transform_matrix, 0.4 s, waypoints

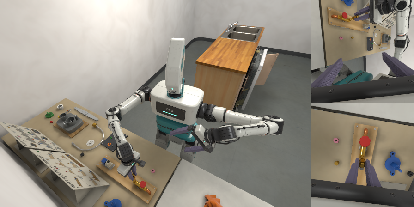R 541 -50 127, 0 0 -100, 100 -7 0, 20. L 332 143 315, 8 -78 -63, 8 -62 78, 128. Base. Camera 825 302 1033, -65 -39 -65, -48 88 -5
right matrix: 0.069 0.998 0.003 0.541 0.998 -0.069 0.003 -0.050 0.003 0.003 -1.000 0.127; gripper: 0.020
left matrix: 0.994 0.082 0.079 0.332 0.113 -0.621 -0.776 0.143 -0.015 0.780 -0.626 0.315; gripper: 0.128
base: 0.000 0.000 0.000

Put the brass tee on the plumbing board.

right matrix: 0.077 0.997 0.002 0.541 0.997 -0.077 0.002 -0.050 0.002 0.002 -1.000 0.102; gripper: 0.000
